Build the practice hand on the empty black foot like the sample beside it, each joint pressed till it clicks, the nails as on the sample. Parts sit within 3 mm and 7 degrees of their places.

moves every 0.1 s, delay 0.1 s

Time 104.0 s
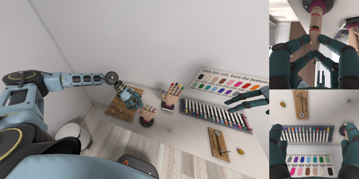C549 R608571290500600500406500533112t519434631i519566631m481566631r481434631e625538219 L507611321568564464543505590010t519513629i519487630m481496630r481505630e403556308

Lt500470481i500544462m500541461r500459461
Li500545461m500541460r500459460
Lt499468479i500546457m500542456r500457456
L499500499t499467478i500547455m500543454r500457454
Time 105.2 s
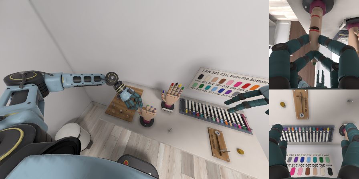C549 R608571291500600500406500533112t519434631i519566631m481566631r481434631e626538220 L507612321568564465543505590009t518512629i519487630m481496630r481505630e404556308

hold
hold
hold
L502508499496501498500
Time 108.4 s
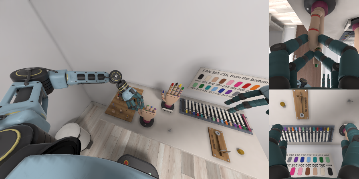C549 R608571290500600500406500533112t519434631i519566631m481566631r481434631e625538219 L508612320562568460551505586016t519515628i519482631m481492630r481508630e407555311

Lt499508503i500495500m500488501
Lt500503502i500498500r500509501
hold
Li500501500
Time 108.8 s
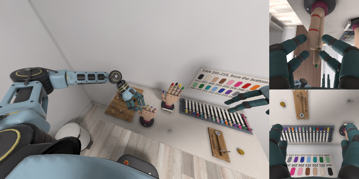C549 R608571290500600500406500533112t519434631i519566631m481566631r481434631e625538219 L508612320562568460551505586025t519520630i519479631m481481631r481519631e407555311

Lm500498500r500502500
Lt500500501
Lm500499500
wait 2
L499485499501500500500
L499470499501499501500
L498452502502498502500
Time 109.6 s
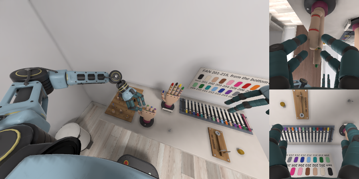C549 R608571290500600500406500533112t519434631i519566631m481566631r481434631e625538219 L508610320562568460551504586025t519521631i519479631m481479631r481521631e406553310

L496443507503497504500t500494500i500504500m500505500r500496500
L491447518504497505500
L486460531505496506500i500504500m500505500r500496500
L481488541505495507500i500501500m500501500r500499500
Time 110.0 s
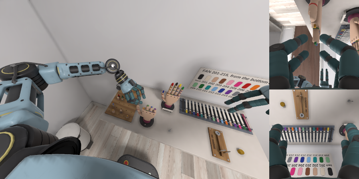C549 R608571290500600500406500533112t519434631i519566631m481566631r481434631e625538219 L506593324560572465548503588017t519516631i519482631m481483631r481518631e405547309

L479514545505494507500t500493497i500510497m500510496r500490497
L480536544505494508500t499500500i500502500m500501500r500498500
L481547541505494508500e509507507
L483553537506494508500t500503501e512507509
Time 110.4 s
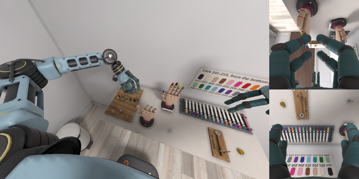C549 R608571290500600500406500533112t519434631i519566631m481566631r481434631e626538219 L500598338555579473542502591009t519512630i519487630m481488630r481513630e407548311

L484556534505494508500r500501501
L486557531505495507500
L487555529504496506500
L490549522504497505500
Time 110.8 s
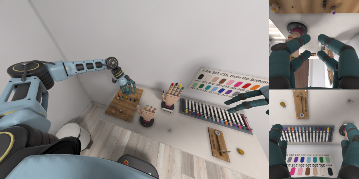C549 R608571290500600500406500533112t519434631i519566631m481566631r481434631e625538219 L495618352550585480536501593012t519514631i519486631m481486631r481515631e411552313

L493540516
L496526508502498502500
hold
hold
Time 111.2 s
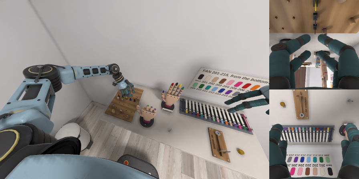C549 R608571290500600500406500533112t519434631i519566631m481566631r481434631e625538219 L493628356548586483533500594012t519514631i519486631m481486631r481515631e414555315

L499501499
hold
hold
L502507499
L504514499
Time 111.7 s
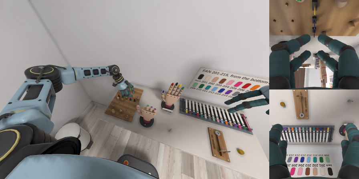C549 R608571290500600500406500533112t519434631i519566631m481566631r481434631e625538219 L493629356547586484533500594012t519514631i519486631m481486631r481514631e414556315

L506520498
L506521498
L505517497
L503513497
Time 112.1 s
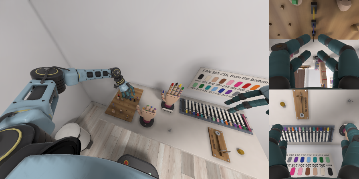C549 R608571290500600500406500533112t519434631i519566631m481566631r481434631e625538219 L495635356547586483533500594012t519514631i519486631m481486631r481514631e417559316

L501508498
hold
L500501499
Lt500495500i500504500m500505500r500495500
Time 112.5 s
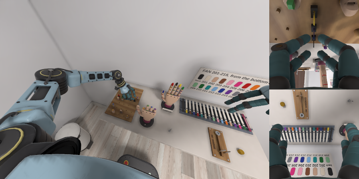C549 R608571290500600500406500533112t519434631i519566631m481566631r481434631e625538219 L495638355547586483533500594012t519514631i519486631m481486631r481514631e418560316

hold
Lt500495500r500495500
Lt500495500i500504500m500505500r500495500
Lt500495500i500504500m500505500r500495500
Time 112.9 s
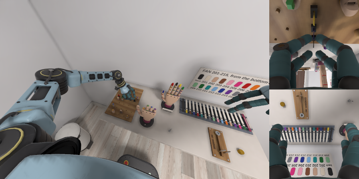C549 R608571290500600500406500533112t519434631i519566631m481566631r481434631e625538219 L495638355547587484533500594002t519508631i519490631m481491631r481509631e418560316

Lt500496500m500505500r500495500
Lt500499500i500501500m500501500r500498500
Lt500496498i500507497m500506497r500493497
Lt500492496i500513494m500512494r500487493
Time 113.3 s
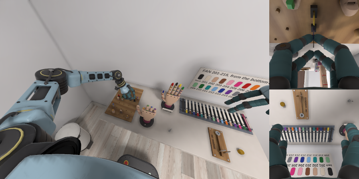C549 R608571290500600500406500533112t519434631i519566631m481566631r481434631e625538219 L495638355547587484533500594000t519506631i519491631m481493631r481506632e418559316

Lt500490495i500516492m500515492r500484491
hold
Lt500490495i500516492m500515492r500485492
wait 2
L499493499
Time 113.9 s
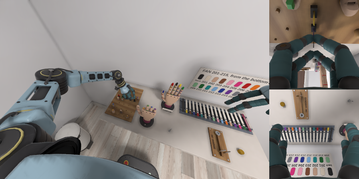C549 R608571290500600500406500533112t519434631i519566631m481566631r481434631e625538219 L495638355547587484533500594000t519505630i519492630m481494630r481505631e418560316

L500485497
L503472488
L507462477
L511455467
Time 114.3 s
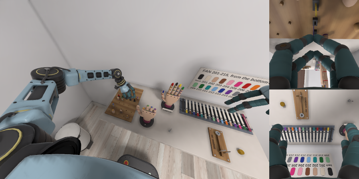C549 R608571290500600500406500533112t519434631i519566631m481566631r481434631e625538219 L496631352547587484533500594000t519505630i519492630m481494630r481505631e415556315

L513452462500500500500
L514452459e486478494
L515453457500499500500e490478494
L515454456
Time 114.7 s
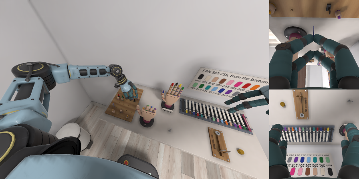C549 R608571290500600500406500533112t519434631i519566631m481566631r481434631e625538219 L502613338547587485532499595000t519505630i519492630m481494630r481505631e410549313

L515456455
L515459455
L515465456
L512479463
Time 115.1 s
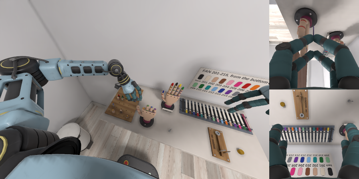C549 R608571290500600500406500533112t519434631i519566631m481566631r481434631e626538219 L507600324547587485532499595000t519505630i519492630m481494630r481505631e408543311

L509494472
L505501483
hold
L500501497
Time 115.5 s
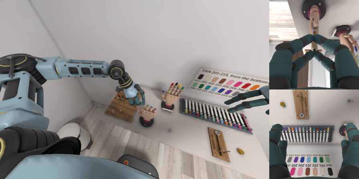C549 R608571290500600500406500533112t519434631i519566631m481566631r481434631e625538219 L509600318547587485532499595000t519505630i519492630m481494630r481505631e408543311

hold
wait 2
L499501499
L499503500500499499500
L499507500
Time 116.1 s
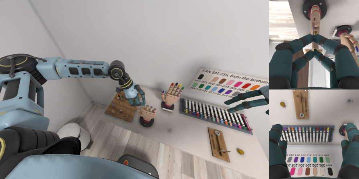C549 R608571290500600500406500533112t519434631i519566631m481566631r481434631e625538219 L509600318547587485532499595000t519505630i519492630m481494630r481505631e408543311

L499511500
L499512500500500500500
L500511500
L500509500
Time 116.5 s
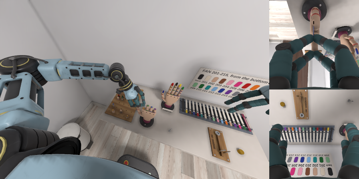C549 R608571290500600500406500533112t519434631i519566631m481566631r481434631e625538219 L509604319548586485531499595000t519505630i519492630m481494630r481505631e408544312

L500507500
hold
L499502499
hold
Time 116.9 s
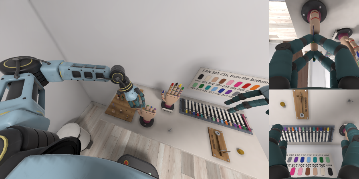C549 R608571290500600500406500533112t519434631i519566631m481566631r481434631e625538219 L509606319548586485531499595000t519505630i519492630m481494630r481505631e409545312

hold
L499498499
L500496499
L500495499
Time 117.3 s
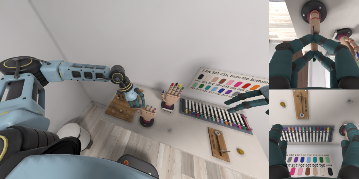C549 R608571290500600500406500533112t519434631i519566631m481566631r481434631e625538219 L509605319548587485531499595000t519505630i519492630m481494630r481505631e408545312

hold
hold
hold
hold
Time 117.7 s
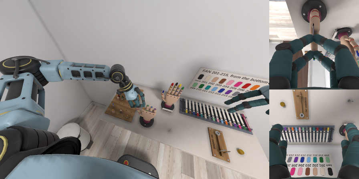C549 R608571290500600500406500533112t519434631i519566631m481566631r481434631e625538219 L509605319548586485531499595000t519505630i519492630m481494630r481505631e408544312

hold
L500499499
L500500499501501500500
L500501499
L499503499
L499504499
L499504499
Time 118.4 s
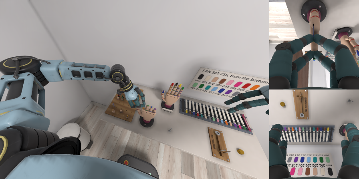C549 R608571290500600500406500533112t519434631i519566631m481566631r481434631e625538219 L509605319548587485532499595000t519505630i519492630m481494630r481505631e409545312

hold
hold
L500497499
L500495499
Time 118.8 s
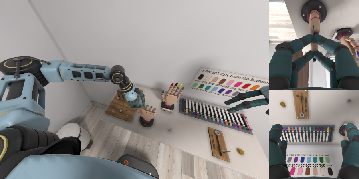C549 R608571290500600500406500533112t519434631i519566631m481566631r481434631e625538219 L509606319548587485532498595000t519505630i519492630m481494630r481505631e409545312

L500494499
hold
Lt500491496
hold
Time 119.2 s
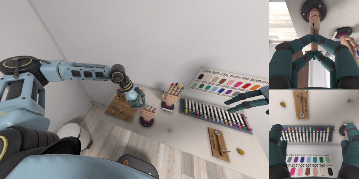C549 R608571290500600500406500533112t519434631i519566631m481566631r481434631e625538219 L509604319548587485532499595000t519505630i519492630m481494630r481505631e409544312

hold
L497500500
L496500500
L496501500
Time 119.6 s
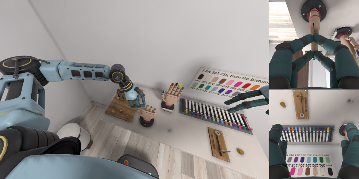C549 R608571290500600500406500533112t519434631i519566631m481566631r481434631e625538219 L509604319548587485532499595000t519505631i519492630m481494630r481505631e408545312

L497502500
L498504500
L499505500
hold
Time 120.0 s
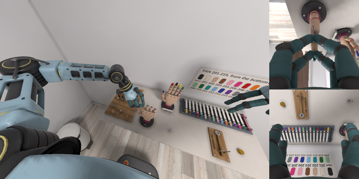C549 R608571290500600500406500533112t519434631i519566631m481566631r481434631e625538219 L508605319548587485532499595000t519505631i519492630m481494630r481505631e408545311

hold
hold
L500498499
L500495499
hold
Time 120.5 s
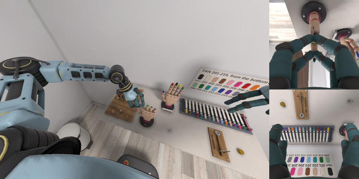C549 R608571290500600500406500533112t519434631i519566631m481566631r481434631e625538219 L508605319548587485532499595000t519505631i519492630m481494630r481505631e408545312

L499496499
hold
hold
hold
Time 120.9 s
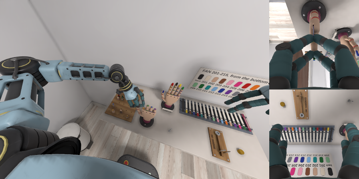C549 R608571290500600500406500533112t519434631i519566631m481566631r481434631e625538219 L508604319548587485532499595000t519505631i519492630m481494630r481505631e408545311

L500500498500499499500
L501501498
L501502498e502497501
L500503499
L500503499
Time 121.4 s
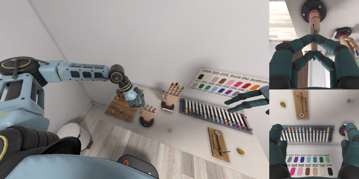C549 R608571290500600500406500533112t519434631i519566631m481566631r481434631e625538219 L509605319549586485531498595000t519505631i519492630m481494630r481505631e408544311

hold
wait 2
Lt500493497i500513494m500512494r500488494
Lt500498499i500504498m500504498r500496498
Lt500501500i500499500m500499500r500501500
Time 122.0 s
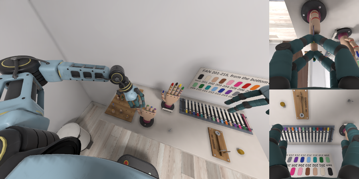C549 R608571290500600500406500533112t519434631i519566631m481566631r481434631e625538219 L509605319549586485531498595000t519505631i519492630m481494631r481505631e408544311

Lt500503500i500497500m500497500r500503500
Lt500505500i500495500m500495500r500505500
Lt500508500i500493500m500495500r500506500
Lt500508500i500496500m500495500r500506500
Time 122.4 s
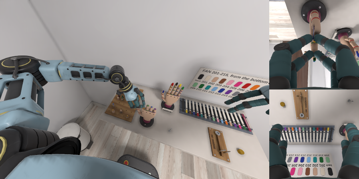C549 R608571290500600500406500533112t519434631i519566631m481566631r481434631e625538219 L509606319549586485531498595005t519509631i519488631m481490631r481509631e408544312

L499499499t500504500i500499500
L499498499
L499492499
L496487500
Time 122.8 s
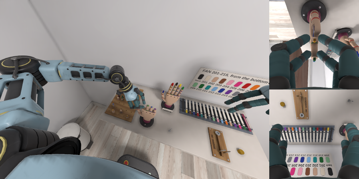C549 R608571290500600500406500533112t519434631i519566631m481566631r481434631e625538219 L509605319549586485531498595013t519515631i519486631m481486631r481514631e408544311

L481493503500497498500
L463504506499492496500t500506500i500494500m500493500r500506500
L449516508498487494500
L443522509497484492500
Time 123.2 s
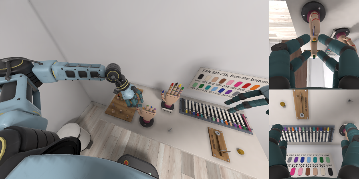C549 R608571290500600500406500533112t519434631i519566631m481566631r481434631e625538219 L499605321553584488524498597020t519519631i519482631m481482631r481518631e398546304

L443526509498483491500r500503500
L445527509498482491500
L446528509499481491500
L446529509499481491500
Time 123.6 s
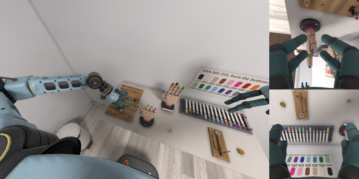C549 R608571290500600500406500533112t519434631i519566631m481566631r481434631e626538219 L482613324563577498504499600024t519521631i519480631m481479631r481520631e385551285

L447530508500482492500
L451529508500485493500
L460527507500488495500e493503473
L470524505500491497500
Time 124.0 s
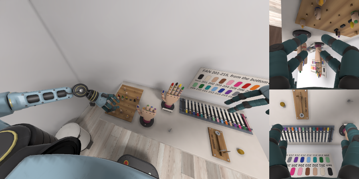C549 R608571291500600500406500533112t519434631i519566631m481566631r481434631e626538219 L467622327569572509487500599024t519521631i519480631m481479631r481521631e380551272

L483516503
hold
hold
L499500499
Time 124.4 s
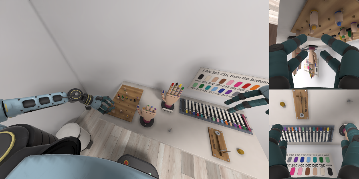C549 R608571291500600500406500533112t519434631i519566631m481566631r481434631e626538219 L461627329570570513481500598024t519521631i519480631m481479631r481521631e379552269

hold
hold
L503506499500501500500
L506513500
L508519500501502500500
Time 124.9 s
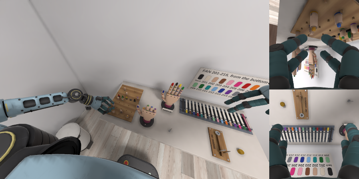C549 R608571291500600500406500533112t519434631i519566631m481566631r481434631e626538219 L462630329570571513482500598024t519521631i519480631m481479631r481521631e380552271

L509520500
L507518500
L506514500500500500500
hold
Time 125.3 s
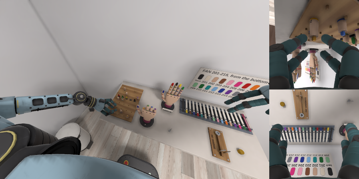C549 R608571290500600500406500533112t519434631i519566631m481566631r481434631e626538219 L464636329570570512483500599025t519521631i519480631m481479631r481521631e382553277

hold
hold
L500500499t500496500i500504500m500504500r500495500
hold
Lt500496500i500504500m500504500r500495500
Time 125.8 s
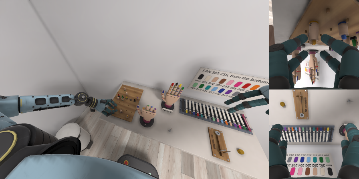C549 R608571290500600500406500533112t519434631i519566631m481566631r481434631e626538219 L465636329570570512483500599019t519518631i519482631m481482631r481518631e382553278

Lt500496500i500504500m500504500r500495500
Lt500496500i500504500m500504500r500495500
Lt500501500i500499500m500504500r500495500
Li500499500m500504500r500495500
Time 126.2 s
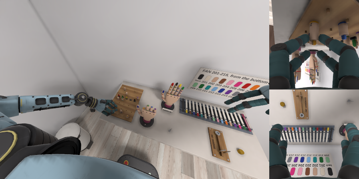C549 R608571291500600500406500533112t519434631i519566631m481566631r481434631e626538219 L465636329570570512483500599015t519515631i519484631m481486631r481512631e382553278

Lm500504500r500495500
Lm500504500r500495500
Lm500504500r500495500
Lm500504500r500496500
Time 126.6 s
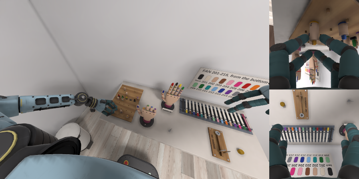C549 R608571291500600500406500533112t519434631i519566631m481566631r481434631e626538219 L465636329570570512483500599018t519517631i519483631m481490631r481507631e382553278

Lm500504500
Lm500505500
Lt500489496i500517493m500516492r500483491
Lt500496500i500505500m500504499r500498499
Lt500498500i500504499m500506497r500494497
Lt500487494i500521490m500523487r500477486
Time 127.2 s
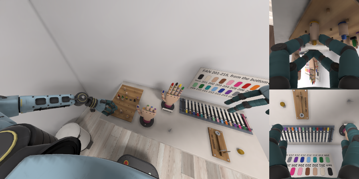C549 R608571290500600500406500533112t519434631i519566631m481566631r481434631e626538219 L465636329570570512483500599014t519515631i519485631m481493631r481506631e382553278

Lt500477487i500536477m500536473r500463472
Lt500473483i500540470m500540465r500460464
Lt500474485i500540470m500540465r500460465
Lt500475486
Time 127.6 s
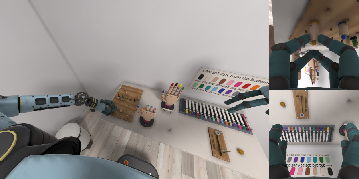C549 R608571291500600500406500533112t519434631i519566631m481566631r481434631e626538219 L465636329570570512483500599010t519512629i519486631m481495631r481504631e382553278

Li500541470m500540466
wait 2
L500491499t499470480i500546458m500545454r500455453
L502481498t499469479i500548456m500546451r500454450
L509465497i500548455
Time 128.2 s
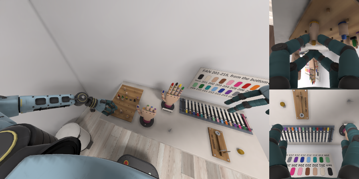C549 R608571290500600500406500533112t519434631i519566631m481566631r481434631e626538219 L465635329570570512483500599010t518512629i519486630m481495631r481504631e382553277

L518453495m500546450r500454449
L529447493499501500500t501473483i500544463m500543459r500457458
L538447491499501499500t501475485i500542467m500541463r500459462
L545449490499501499500t501472482i500545460m500544456r500456455
